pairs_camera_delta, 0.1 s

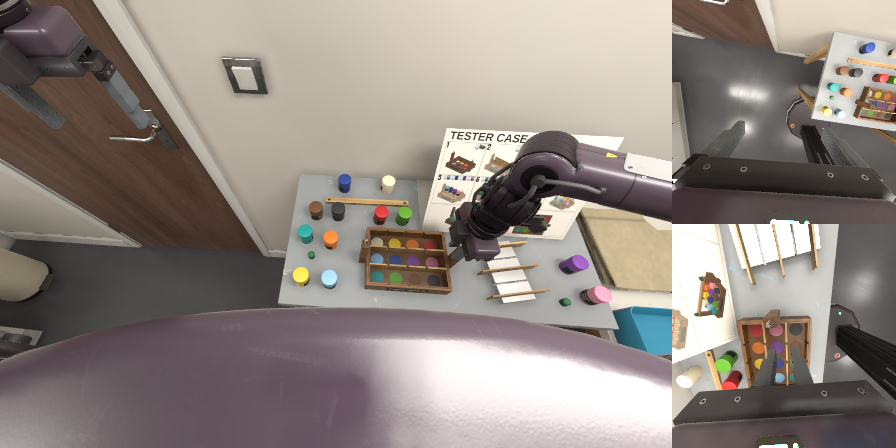R 276 59 609, -1 46 89, -2 89 -46, 20. L -333 -147 366, 0 47 88, 100 0 0, 110. Base. Head 0 62. Camera 728, 0 -47 -88

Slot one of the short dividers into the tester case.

R: position x=+54 y=-2 z=-4 rotation rx=+0.0 ry=-0.5 rz=-2.0 | L: position x=+1 y=+0 z=+0 rotation rx=+0.0 ry=-0.1 rz=+0.0 | base forward=+0 left=+0 turn_left=+0.0 | head pan=+0.1 tilt=-0.1
